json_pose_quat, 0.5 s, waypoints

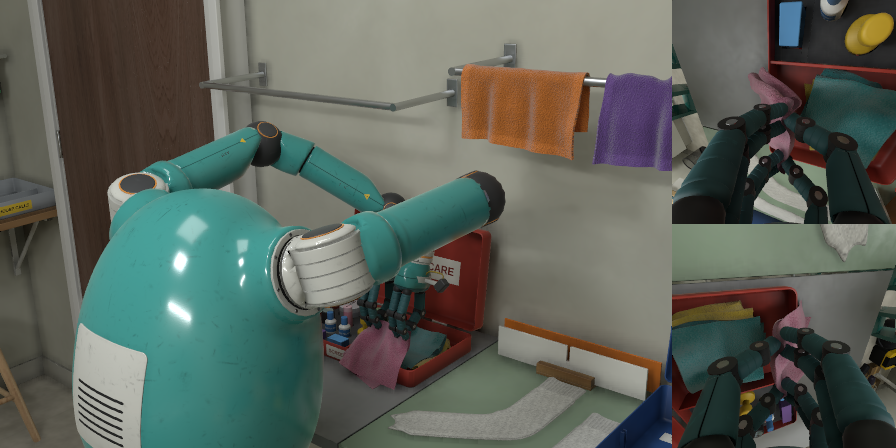R 447 -30 99, -29 4 -96, -96 -1 29, 0, tips 0 -12 145, 12 4 146, -12 1 147. L 450 46 100, -29 -4 -96, 96 1 -29, 0, tips 0 9 144, 12 -4 145, -12 -4 146. Base. Camera -799 -1033 846, 69 65 -31, 68 -73 -4
{"right": {"position": [0.447, -0.030, 0.099], "rotation": [0.089, 0.702, -0.698, -0.116], "gripper": 0.000, "thumb": [0.000, -0.012, 0.145], "index": [0.012, 0.004, 0.146], "middle": [-0.012, 0.001, 0.147]}, "left": {"position": [0.450, 0.046, 0.100], "rotation": [0.089, -0.695, -0.704, 0.115], "gripper": 0.000, "thumb": [0.000, 0.009, 0.144], "index": [0.012, -0.004, 0.145], "middle": [-0.012, -0.004, 0.146]}, "base": [0.000, 0.000, 0.000]}

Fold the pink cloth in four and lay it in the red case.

{"right": {"position": [0.478, -0.030, 0.086], "rotation": [0.058, 0.706, -0.701, -0.083], "thumb": [0.000, 0.010, 0.134], "index": [0.012, -0.011, 0.137], "middle": [-0.012, -0.017, 0.137]}, "left": {"position": [0.481, 0.045, 0.088], "rotation": [0.056, -0.700, -0.707, 0.084], "thumb": [0.000, -0.010, 0.134], "index": [0.012, 0.009, 0.139], "middle": [-0.012, 0.011, 0.137]}}
